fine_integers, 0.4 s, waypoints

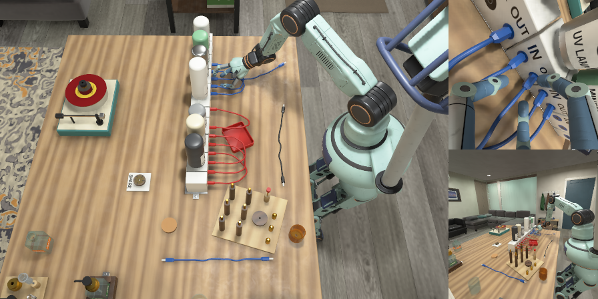R 490 -382 49, 75 -1 -66, 32 -86 39, 47, tips 0 -33 146, 28 16 147, -25 15 146. Base. Camera 462 810 1469, 1 -50 -87, -100 0 0
48963,-38199,4861,25765,6919,11681,4688,0,-3295,14586,2792,1564,14706,-2538,1479,14607,0,0,0

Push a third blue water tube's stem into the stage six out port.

48676,-38184,6204,25775,6567,11604,5889,0,-3774,14637,3021,1739,14655,-3442,2005,14648,2,1,0
